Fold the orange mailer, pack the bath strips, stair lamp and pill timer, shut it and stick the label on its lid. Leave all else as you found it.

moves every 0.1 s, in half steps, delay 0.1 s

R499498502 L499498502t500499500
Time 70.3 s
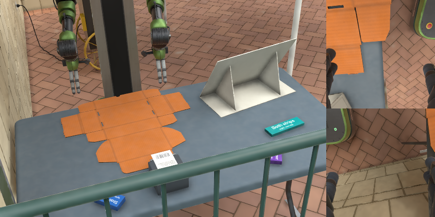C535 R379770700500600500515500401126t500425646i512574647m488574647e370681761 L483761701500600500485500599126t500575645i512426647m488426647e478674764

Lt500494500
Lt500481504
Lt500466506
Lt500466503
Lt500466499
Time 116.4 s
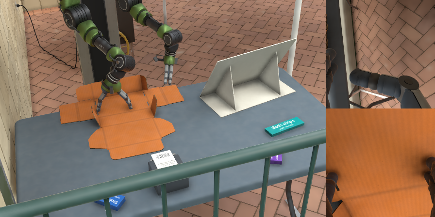C535 R428782661500600500599500513126t500425645i512574646m488574646e389693720 L489794730484581444491556583030t500473616i512426646m488426646e443709805

L508544468
Rm500494502 L510524461
Rt500508503 L513488468
L513456482
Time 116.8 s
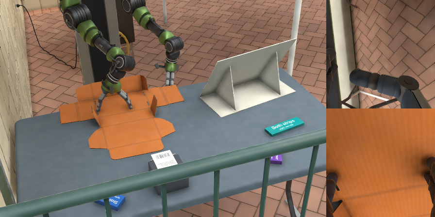C535 R428782661500600500599500513126t500424645i512574646m488574646e389693720 L490800724484581444491556583030t500473616i512426646m488426646e448710800

L507434493
L503426495m500498500
Rt500508504 L496422491i500498500m500496500
Rm500493503 L491422488i500496499m500496499
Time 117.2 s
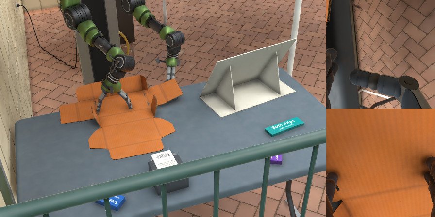C535 R428782661500600500599500513126t500425645i512574646m488574646e389693720 L492790723485581444491555583029t500473616i512428647m488426647e448710801

L479428485i500494498m500500499
L467432482i500493497m500502500
Rt500508503 L457438478i500492496
L451444477i500492496
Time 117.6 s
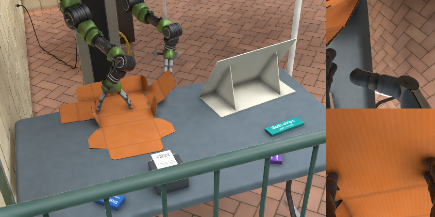C535 R429782661500600500599500512126t500425646i512574646m488574647e390693720 L488778720485581444491556583031t500473616i512426647m488426646e446709804

L445450475i500494496
Ri500494503 L439456476i500499498
Rt500508502 L434462478i500504501
L431468478i500509503
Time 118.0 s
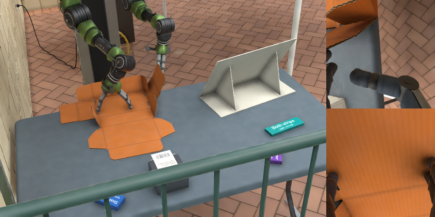C535 R428782661500600500599500512126t500425646i512574647m488574647e390693720 L479770716485581444491555583032t500473616i512422644m488426646e447709807

Ri500494502 L428474479i500511505
L433480487i500510505
L455490519i500509505
L484500556i500506504
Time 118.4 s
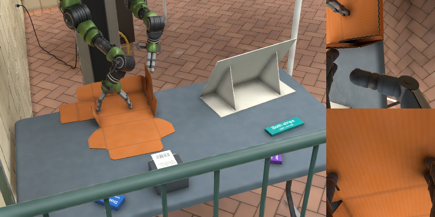C535 R428782661501600500599500512126t500425645i512574647m488574647e389693720 L468765714485581444491555583028t500473616i512431648m488426646e449708811

L507500584i500498501
L513496588i500491496
L510494563
Rt500508504 L506496532i500494496
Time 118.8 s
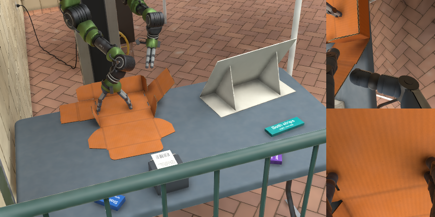C535 R428782661501600500599500512126t500425645i512574647m488574647e389693720 L468765727484581444491556583029t500473616i512429649m488426646e443705820

Li500498498
hold
hold
hold
R495474504i500493502m500493502 L494488456498526485500t500531523i500525500m500525500
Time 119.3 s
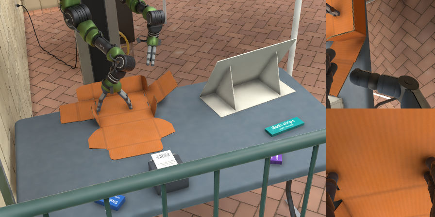C535 R428782661500600500599500512126t500425646i512574647m488574647e390693720 L469765729484581444491556583030t500473616i512426646m488426646e440704823

R494436506499498497500 L490478414496550472500t500576531i500517500m500517500
R480424518496490488500t500506502i500496501 L484474393494562464500t500584524i500502499m500502499
R463436533490480475500t500496498i500504499m500504499 L478480402496558465500t500567508i500483499m500482499
R444456548486474465500t500493497i500505498m500506498 L475484414496554465500t500537499
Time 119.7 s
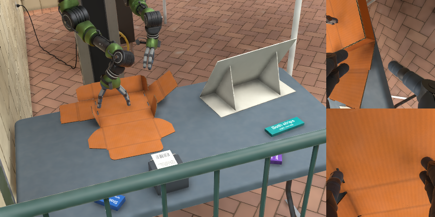C535 R428775662502600499599498514119t500432649i512568648m488568648e385697724 L468762718483582446516556581077t500535648i512442647m488442647e448707816

R428460559484470462500i500505498 L474490406500556462500t500519498
R411460567481468462500 L473494387506562459500t500509498
R399460572478470470500 L471502369517562457500
R395462571477474476500 L465512363526560457500t500501499
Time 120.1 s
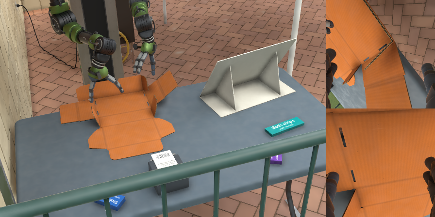C535 R418767670523597493593480530126t500426646i512573647m488573647e364708744 L464761702484586452553549569126t500574646i512426646m488426646e455710802

R392468572478480486500 L457526368536554461500
R390476571477484495500 L449538374543550468500
R395486567479490503500 L444546393545542474500
R408496558480496509500 L443548413543534480500
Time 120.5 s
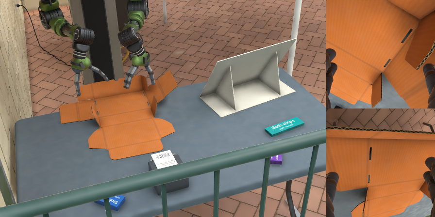C535 R400762681534593484586476545126t500426646i512574646m488574647e344710767 L458765680492596474582522553126t500575645i512426646m488426646e454708771

R416504552481502512500 L449550431538528484500
R416520549479508515500 L462538455527520491500
R409538547474518519500 L480520478515510495500
R411560530468534518500
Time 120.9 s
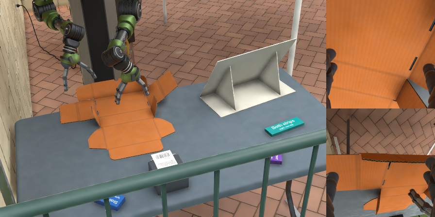C535 R385763690529592474587487548126t500425646i512574646m488574647e333706783 L449773666499600497592502540126t500575645i512426646m488426646e448697744

R422574508463548515500
R447560495470542507500
R471536494481526505500
L502502501
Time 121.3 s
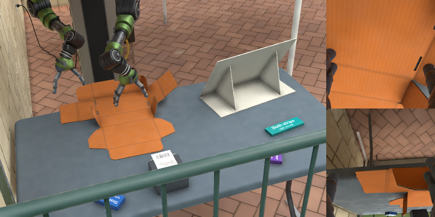C535 R371773692513587453596502528126t500425646i512574646m488574647e326703787 L448774666500600500592500538126t500575645i512426646m488426646e447695741

hold
hold
hold
hold
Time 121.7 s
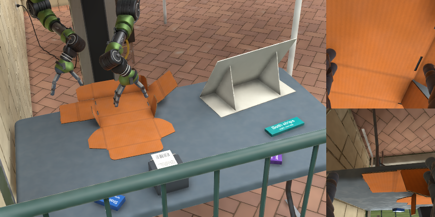C535 R369775692509585449597503523126t500425646i512574646m488574647e326703786 L448774666500600500592500538126t500575645i512426646m488426646e447695741

hold
R502500501 L502498504
L501498506
R502500501
hold
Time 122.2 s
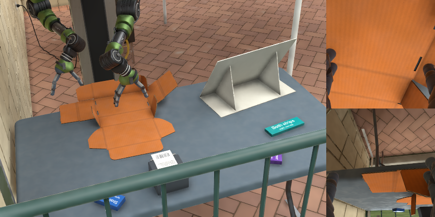C535 R369775692509586449597503523126t500425646i512574646m488574647e326703786 L448774666500600500592500538126t500575645i512426646m488426646e447696741

hold
L497524501
R501500498 L494548501
R499506478504500500500 L496558502
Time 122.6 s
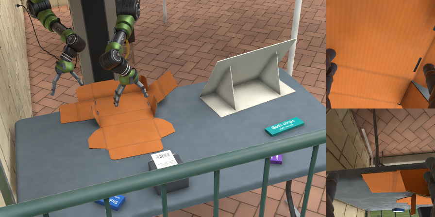C535 R369775692509585449597503524126t500425646i512574646m488574647e326703786 L448775666500600500592500538126t500575645i512426646m488426646e447696741

R497512456509500501500 L498548503
R498514438514500504500 L499528502
R504512432518500504500
R518504429522500506500
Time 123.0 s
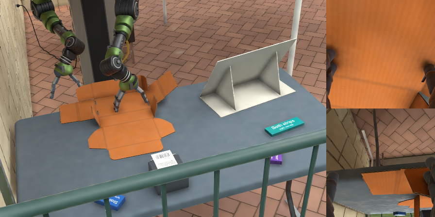C535 R369777686509588453597503524126t500425646i512574646m488574647e332705784 L447782666500600499592501538126t500576645i512426646m488425646e446693738

R530494429525502506500 Lt500498501i500500501m500501500
R543490438525500506500
R550490449525500506500 L501516506
R560490460524500503500 Lt500497502
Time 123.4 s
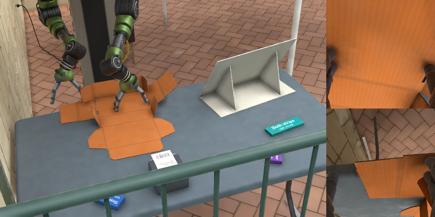C535 R373777675506593465597503524126t500425646i512574646m488573647e343709771 L447782666499600499592501538126t500577645i512426647m488426646e446693738

R566490470523500500500m500501500
R572492483523498500500 Lm500501501
R571496499524498499500 Lt500496502i500499500
R568502516520498498500m500502499
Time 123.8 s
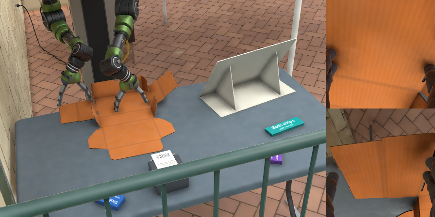C535 R383776670505597478597501525126t500425646i512574646m488573647e351711758 L447782666499600500592501538126t500576645i512426647m488426646e446693738

R562506533517500496500m500501500
R550508548511500497500
R537508551i500503499
R506502518500500500500i500504499m500499500 Lt500496502
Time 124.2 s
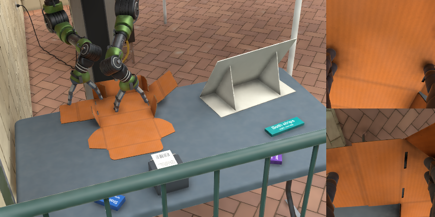C535 R394777674506599488597497525126t500425646i512572647m488575647e355710753 L447782666500600500592501538126t500576645i512426647m488426647e446693738

R473494479494500501500 Lt500496501
R444492454487500502500 Lt500495501i500500499
R429492451485502502500
R418488461485502502500
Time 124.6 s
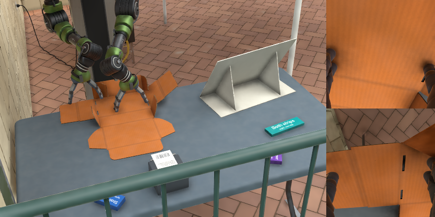C535 R392776673506599486597498525126t500425646i512576646m488574647e354710754 L448782666500600500592501538126t500576645i512426647m488425646e446693738

R415484473488506500500i500499501 L500516504
R425496503495528485500
R442512530502554471500i500498501
R455526550507574458500 Li500501501m500503501
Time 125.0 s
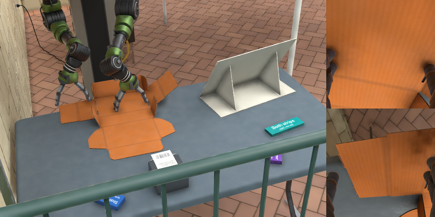C535 R378775669507598479598498521126t500425646i512576647m488574647e350711759 L448782666500600499592501538126t500576645i512425646m488425646e446693738

R465530556509580451500i500499500 Lt500495503
R466532559509582447500
R463532564511580444500 Lt500494503
R457532570511580444500
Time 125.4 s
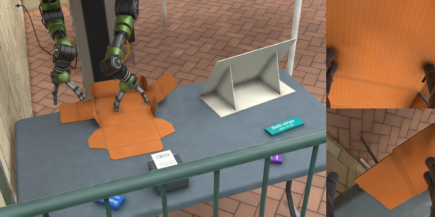C535 R372779677523594476593471477126t500425646i512574647m488574647e348710767 L447782666500600499592501538126t500576645i512426646m488426646e446693738

R453534577510580445500 Li500500501
R455542580510582450500
R460548579510582454500 Lt500493503m500503502
R474538557507560469500
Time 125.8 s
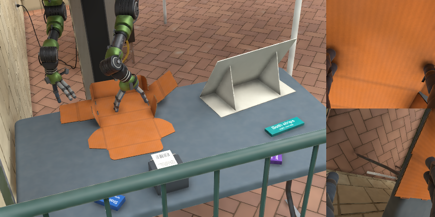C535 R364785689539586467559449437126t500425646i512574647m488574647e350708780 L447782666500600499592501538126t500576645i512426647m488426646e446693738

R487520529
Li500501500
R499502502
Lt500493502
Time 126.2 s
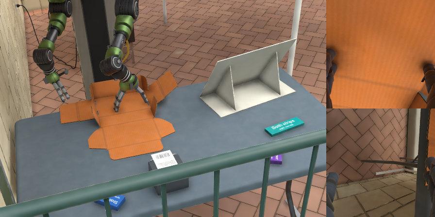C535 R361790696541581459533444424126t500425646i512574647m488574647e354706787 L448782666500600499592500538126t500575646i512426647m488425647e446693737

hold
hold
Lm500504501
R499502497
hold
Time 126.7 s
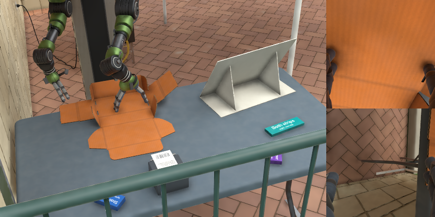C535 R361790697541581459533445424126t500425646i512574647m488574647e354706787 L448782666500600499592501538126t500575645i512425646m488425647e446693738

Lt500493503i500502501m500504501
hold
hold
R503518492
R504538486
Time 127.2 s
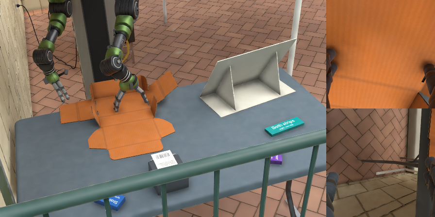C535 R361790696541581459533445424126t500425646i512574647m488574647e354706786 L447782666500600499592501538126t500576645i512426646m488426646e446693738

R505554480
R505556477 Lt500492504m500504502
R508544468
R511524460 Li500502501
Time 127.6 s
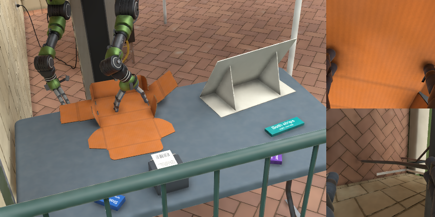C535 R361799693541581459533445424126t500425646i512574647m488574647e353708781 L447782666500600499592500538126t500576645i512426647m488426646e446693738

R506490464 Lt500492503
R498458477
R495434490
R497424493 Lt500492503i500503501m500505502
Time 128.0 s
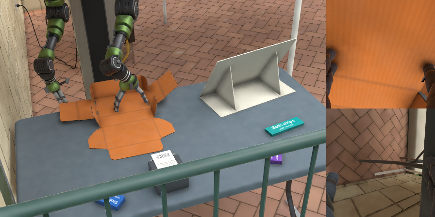C535 R362796688541581459533445424126t500425646i512573647m488574647e352709776 L447782666500600500592500538126t500575646i512426647m488426646e446693738

R506422494i500501499
R513424494
R527428498
R538434500i500504498
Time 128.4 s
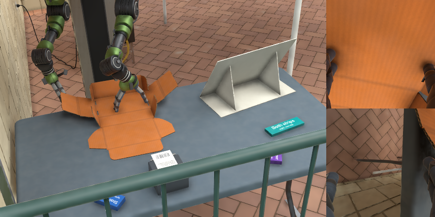C535 R363783687541582459533445424126t500425646i512571648m488574647e352708780 L447782666500600499592500538126t500575646i512426646m488426647e446693737

R547438503i500505498 Lt500491503
R554444503
R560450506
R565456510i500503499 Lt500491503
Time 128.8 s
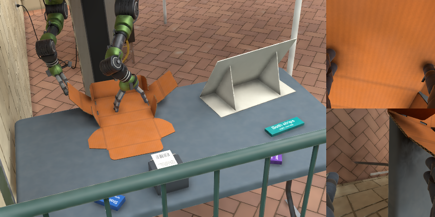C535 R370773688541582459533445423126t500425646i512574646m488574647e350708782 L447782666500600499592500538126t500575645i512426646m488426646e446693738

R568462512
R570468515
R572474516i500501500
R565478521
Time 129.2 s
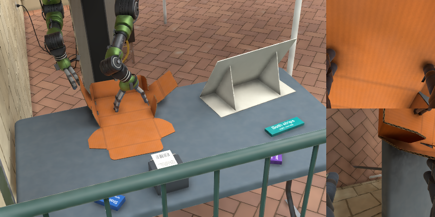C535 R382767690540582459533445423126t500425646i512576646m488574647e345707783 L447782666500600499592501538126t500575645i512426646m488426646e446693738

R529490537i500501500
R485500554i500500499 Li500504502
R452502569i500499500 Lm500506502
R443496568i500498501
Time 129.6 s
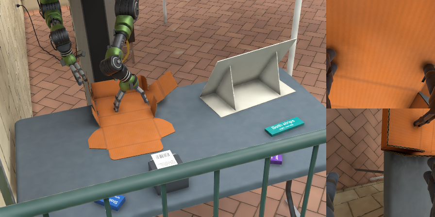C535 R385765696541582459533445423126t500425646i512576646m488574647e341706786 L448782666500600499592501538126t500575645i512426646m488426646e446693738

R459494550
R479496527
Ri500499500
Lt500491504
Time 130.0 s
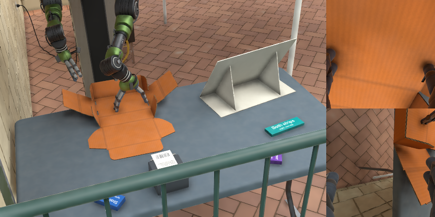C535 R379764704541581459533444424126t500425646i512575647m488574647e341702797 L448782666500600499592501538126t500575645i512426647m488426646e446693737

hold
hold
R517490461486480515500t500508500i500492500m500492500 L501474503t500488501i500510500m500510501
R536478426471460527500t500511500i500488500m500488500 L504432505t500487500i500513500m500513500
R557462401463440536500t500511500i500489500m500489500 L524406503496504502500t500490499m500511499
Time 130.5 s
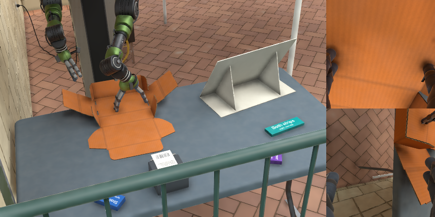C535 R379764703540582458536444425126t500427646i512572647m488571647e341702796 L447781666500600500592500538126t500572646i512429647m488429647e446693738

R565452399464428539500t500510499i500489499m500490499 L550402503491508506500t500492499i500510499m500509499
R567448400472420541500t500510500i500489500m500489500 L572416493491510504500t500490500i500511500m500511500
R563450398481416542500t500511500i500489500m500489500 L585430477493512500500t500489500i500511500m500512500
R558462388493418545500t500511500i500488500m500488500 L587442458499512497500t500489500i500512500m500512500
